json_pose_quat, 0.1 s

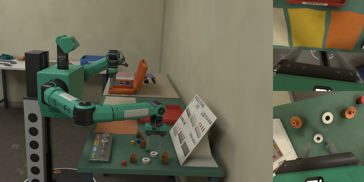R 680 -367 57, -1 0 -100, -99 -12 1, 55. L 351 181 239, 0 0 -100, 0 -100 0, 110. Base. Camera 684 -1715 713, -8 96 -26, 99 10 5
{"right": {"position": [0.680, -0.367, 0.057], "rotation": [0.001, 0.747, -0.665, -0.004], "gripper": 0.055}, "left": {"position": [0.351, 0.181, 0.239], "rotation": [0.001, -1.000, 0.000, 0.001], "gripper": 0.110}, "base": [0.000, 0.000, 0.000]}

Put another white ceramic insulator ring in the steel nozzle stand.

{"right": {"position": [0.680, -0.367, 0.052]}}
